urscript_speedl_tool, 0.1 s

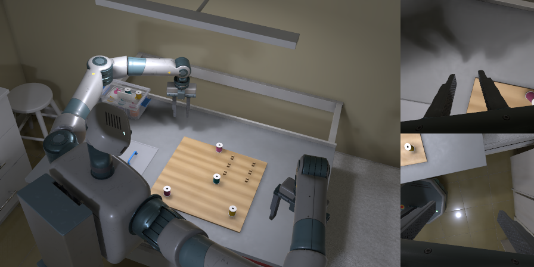R 322 1069 728, 0 100 0, 77 0 -64, 128. L -30 1319 1509, 0 100 0, 100 0 -3, 46. Base. Camera 1431, 3 69 72, 100 -4 0

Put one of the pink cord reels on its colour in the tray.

speedl(in_tool([0.000, 0.000, 0.000, 0.00, 0.00, 0.00]), a=5) # right
rq_move(0) # right
speedl(in_tool([-0.147, 0.194, 0.026, -0.02, -0.01, -0.25]), a=5) # left
rq_move(163) # left
set_base([0.000, 0.000, 0.00])
